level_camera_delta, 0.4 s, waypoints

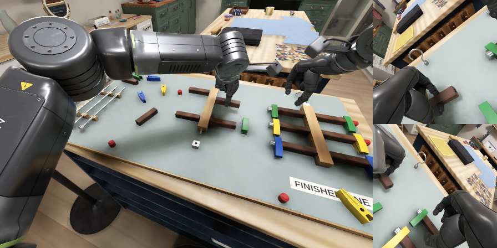R 310 272 372, 1 100 0, -4 0 100, 24, tips 15 20 124, 15 74 125, 6 43 75, -10 40 66, -21 39 60. L 139 332 435, 0 100 0, -31 0 -95, 7, tips 15 -29 124, 17 -59 126, 6 -45 62, -10 -43 56, -22 -42 50. Base. Camera 390, -2 72 70, 100 2 0

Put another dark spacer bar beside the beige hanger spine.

R501500500500500500499t500500500i500500500m500500500r500499500l500500500 L499508499500497500493t502483494i502517493m500500500r500501500l501500500 B500499500
